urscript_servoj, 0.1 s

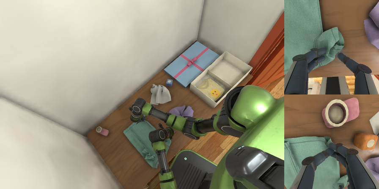R joints -7 13 85 26 -88 113, 553 -143 42, -5 -19 -98, -25 -95 20, 0, tips 0 -2 143, 12 1 146, -12 0 145. L joints -46 2 96 37 -83 112, 326 -129 30, 0 0 -100, -42 -91 0, 30, tips 0 24 145, 12 -22 146, -12 -23 146. Torso joints 635. Base. Camera 185 80 1257, 35 -29 -89, -83 -54 -15
servoj([-0.1162, 0.2334, 1.4911, 0.4620, -1.5284, 1.9718]) # right
rq_move(255) # right
set_thumb([0.000, -0.002, 0.143]) # right
set_index([0.012, 0.001, 0.146]) # right
set_middle([-0.012, 0.000, 0.145]) # right
servoj([-0.8071, 0.0385, 1.6714, 0.6462, -1.4485, 1.9489]) # left
rq_move(195) # left
set_thumb([0.000, 0.024, 0.145]) # left
set_index([0.012, -0.022, 0.146]) # left
set_middle([-0.012, -0.023, 0.146]) # left
set_torso([0.635])
set_base([0.000, 0.000, 0.0000])

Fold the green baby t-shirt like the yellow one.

set_thumb([0.000, 0.015, 0.132]) # right
set_index([0.012, -0.015, 0.137]) # right
set_middle([-0.012, -0.015, 0.137]) # right
servoj([-0.8065, 0.0376, 1.6530, 0.6489, -1.4317, 1.9360]) # left
set_index([0.012, -0.023, 0.146]) # left
set_middle([-0.012, -0.023, 0.147]) # left
set_base([0.000, 0.000, 0.0002])
